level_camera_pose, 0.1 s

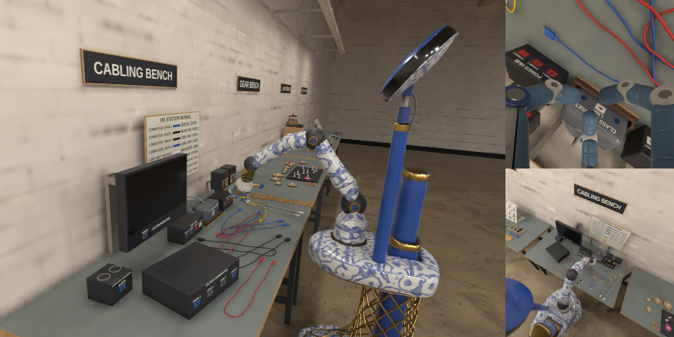R -38 559 1555, -20 87 45, -45 32 -83, 24, tips 0 -20 133, 18 10 132, -17 10 132. Base. Camera 702, 1 24 97, 100 -6 0
R491640639480587545455532417024t500500500i500500500m500500500 B500500500

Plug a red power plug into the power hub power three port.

R492643632485596523426505433024i500501500
